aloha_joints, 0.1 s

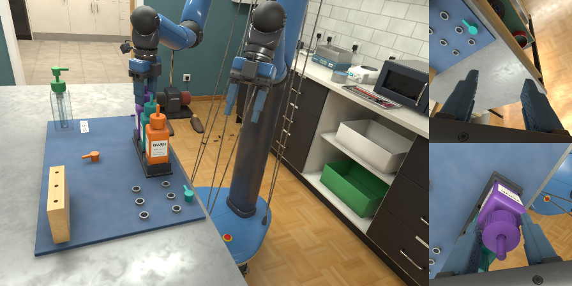R joints -36 25 85 0 -111 -84, 482 76 175, -1 0 -100, -87 -50 0, 50. L joints 33 -4 136 0 -107 0, 390 414 254, 35 23 -91, -54 84 0, 56. Torso joints 832. Base. Camera 830 881 532, -54 -68 -50, -82 57 12
[0.571, -0.065, 2.370, 0.002, -1.871, -0.003, 0.59, -0.627, 0.438, 1.488, 0.003, -1.931, -1.464, 0.53, 0.832, 0.000, 0.000, 0.000]

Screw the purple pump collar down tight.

[0.571, -0.065, 2.370, 0.002, -1.871, -0.003, 0.59, -0.629, 0.436, 1.490, 0.001, -1.932, -1.838, 0.38, 0.832, 0.000, 0.000, 0.000]
